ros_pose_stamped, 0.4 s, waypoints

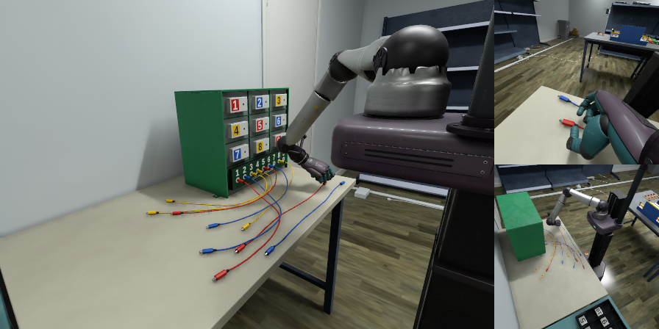R 357 -374 29, -2 -52 -86, -100 -3 4, 11, tips 18 28 107, 18 66 108, 7 44 74, -10 40 66, -21 39 59. Base. Camera -9 576 418, 61 -73 -31, -77 -63 -3
pose: {position: {x: 0.3572, y: -0.3741, z: 0.0294}, orientation: {x: 0.696, y: -0.667, z: 0.178, w: 0.200}}
gripper: {position: 0.0114}
thumb: {thumb_x: 0.0176, thumb_y: 0.0284, thumb_z: 0.1066}
index: {index_x: 0.0176, index_y: 0.0658, index_z: 0.1077}
middle: {middle_x: 0.0066, middle_y: 0.0437, middle_z: 0.0738}
ring: {ring_x: -0.0096, ring_y: 0.0400, ring_z: 0.0663}
little: {little_x: -0.0211, little_y: 0.0390, little_z: 0.0594}
base: {forward: 0.0000, left: 0.0000, turn_left: 0.000}

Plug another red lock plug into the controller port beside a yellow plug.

pose: {position: {x: 0.3516, y: -0.3875, z: 0.0009}, orientation: {x: 0.711, y: -0.650, z: 0.184, w: 0.194}}
gripper: {position: 0.0116}
thumb: {thumb_x: 0.0176, thumb_y: 0.0283, thumb_z: 0.1066}
index: {index_x: 0.0176, index_y: 0.0656, index_z: 0.1076}
middle: {middle_x: 0.0066, middle_y: 0.0438, middle_z: 0.0740}
ring: {ring_x: -0.0096, ring_y: 0.0400, ring_z: 0.0664}
little: {little_x: -0.0209, little_y: 0.0391, little_z: 0.0595}
base: {forward: 0.0001, left: 0.0000, turn_left: 0.000}
